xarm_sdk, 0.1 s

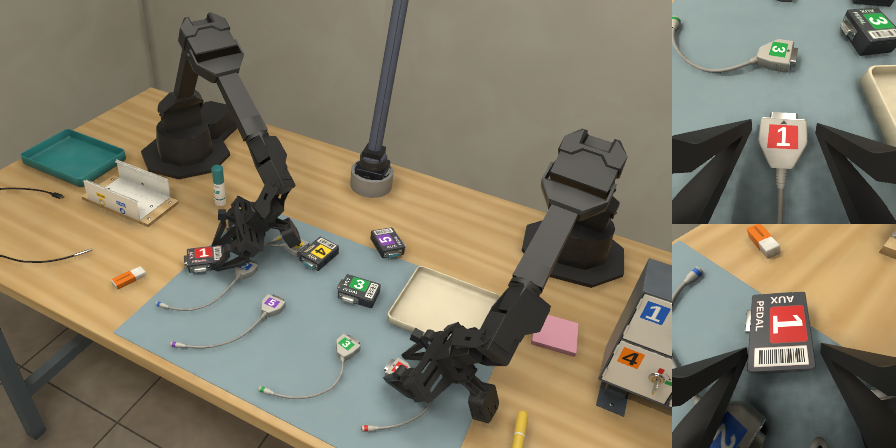R 377 -200 13, 34 -52 -78, -84 -55 0, 66. L 510 213 14, -17 -64 -75, -97 25 0, 58. Camera 1156 304 828, -74 -25 -62, -35 94 4
right.set_servo_cartesian([377.4, -199.8, 13.4, 179.9, -38.5, -56.7])
right.set_gripper_position(850)
left.set_servo_cartesian([510.2, 213.3, 14.4, -179.8, -41.8, -104.8])
left.set_gripper_position(747)

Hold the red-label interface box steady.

right.set_servo_cartesian([377.5, -199.9, 11.5, 179.9, -38.6, -56.8])
left.set_servo_cartesian([509.9, 213.2, 12.9, -179.7, -41.7, -104.9])
